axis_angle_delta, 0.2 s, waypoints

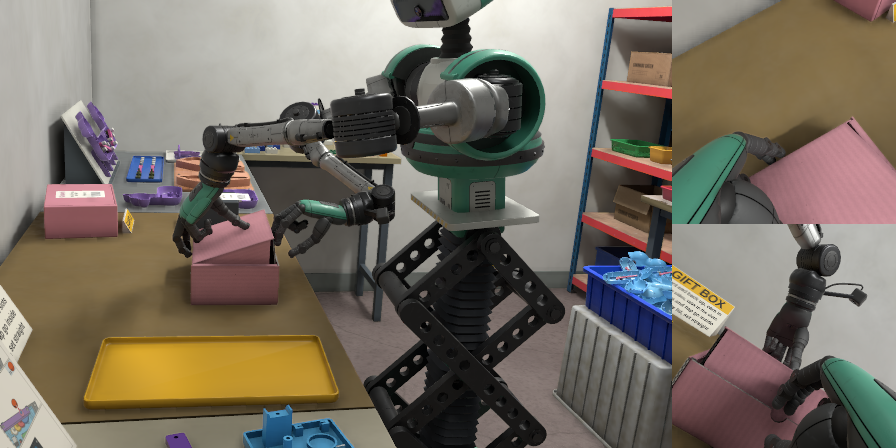R 374 40 82, 63 9 -77, 77 0 63, 26, tips 15 27 124, 24 66 126, 6 69 126, -10 40 66, -21 39 60. L 518 30 93, -42 -26 -87, -91 7 42, 96, tips 14 19 120, 24 -106 124, 6 -106 126, -10 -40 66, -21 -39 60. Base. Camera 546 1434 495, -18 -95 -25, -98 17 6

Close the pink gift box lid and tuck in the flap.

right position: -1.1 -0.3 0.3; rotation: -0.16 -0.68 -0.71 1.4; gripper: 2.5; thumb: 0.0 0.0 0.0; index: 0.0 0.1 -0.1; middle: 0.0 -0.1 0.0; ring: 0.0 0.1 -0.1; little: 0.0 0.0 0.0
left position: -0.2 0.0 -0.5; rotation: 0.52 -0.82 -0.26 5.8; thumb: 0.0 -0.1 0.0; index: 0.0 0.1 0.1; middle: 0.0 0.0 0.0; ring: 0.0 0.0 0.0; little: 0.0 0.0 0.0
base: 0.0 0.0 0.0
